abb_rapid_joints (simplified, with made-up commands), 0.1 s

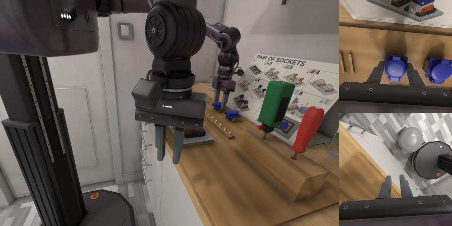R joints 105 47 -116 106 -73 5 60, 467 -223 116, 1 0 -100, -100 5 -1, 19. L joints 95 30 -126 60 -61 20 -27, 603 295 45, 0 0 -100, 49 -87 0, 50. Torso joints 837. Base. Camera 512 -476 317, -17 90 -41, 98 21 5
T_ROB_R: MoveAbsJ [104.5,47.1,-115.8,105.7,-72.6,4.8,60.2], v10, fine, tool0;
T_ROB_R: g_MoveTo 18.7;
T_ROB_L: MoveAbsJ [94.7,30.0,-126.2,60.0,-61.3,19.8,-26.6], v10, fine, tool0;
T_ROB_L: g_MoveTo 50.3;
Set_torso [837.0];
Set_base [0.0,0.0,0.0];

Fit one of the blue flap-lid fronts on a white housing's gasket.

T_ROB_L: MoveAbsJ [95.3,30.2,-126.1,60.5,-61.8,19.9,-26.6], v30, fine, tool0;
T_ROB_L: g_MoveTo 46.6;
Set_base [-0.1,0.0,0.0];
